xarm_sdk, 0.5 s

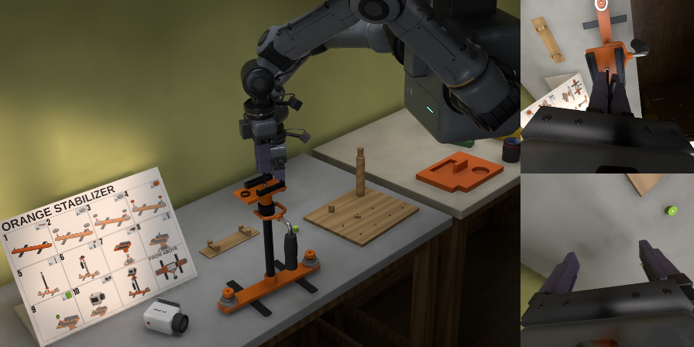R 395 -309 104, 0 0 -100, 0 100 0, 94. L 482 66 344, 0 0 -100, -11 99 0, 8. Base. Camera 671 1467 1049, -11 -88 -46, -99 16 -6
right.set_servo_cartesian([395.1, -308.9, 104.2, -180.0, 0.0, 180.0])
right.set_gripper_position(850)
left.set_servo_cartesian([482.2, 66.2, 344.1, -179.8, 0.0, -173.7])
left.set_gripper_position(73)
base.move(0.0, 0.0, 0.0)

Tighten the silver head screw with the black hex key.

left.set_servo_cartesian([482.0, 66.3, 350.5, -179.8, -0.1, -165.1])
left.set_gripper_position(0)
base.move(-0.1, 0.0, 0.0)
